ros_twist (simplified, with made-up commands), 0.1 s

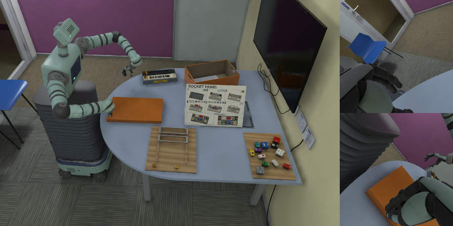R 379 -219 132, 0 0 -100, -17 99 0, 0, tips 13 35 104, 20 41 105, 5 41 105. L 401 298 102, 1 0 -100, 96 -27 1, 39, tips 12 -14 104, 20 -65 105, 5 -65 105. Base. Camera 874 -1529 1419, -5 73 -68, 100 8 2

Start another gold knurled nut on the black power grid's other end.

right_twist: {linear: {x: 0.002, y: 0.009, z: 0.001}, angular: {x: -0.03, y: 0.00, z: 0.00}}
right_gripper: {position: 0.000}
right_thumb: {thumb_x: 0.000, thumb_y: 0.000, thumb_z: 0.000}
right_index: {index_x: 0.000, index_y: 0.000, index_z: 0.000}
right_middle: {middle_x: 0.000, middle_y: 0.000, middle_z: 0.000}
left_twist: {linear: {x: 0.002, y: 0.009, z: -0.004}, angular: {x: -0.03, y: 0.00, z: 0.00}}
left_gripper: {position: 0.039}
left_thumb: {thumb_x: 0.000, thumb_y: 0.000, thumb_z: 0.000}
left_index: {index_x: 0.000, index_y: 0.000, index_z: 0.000}
left_middle: {middle_x: 0.000, middle_y: 0.000, middle_z: 0.000}
cmd_vel: {linear: {x: -0.007, y: -0.096}, angular: {z: 0.04}}
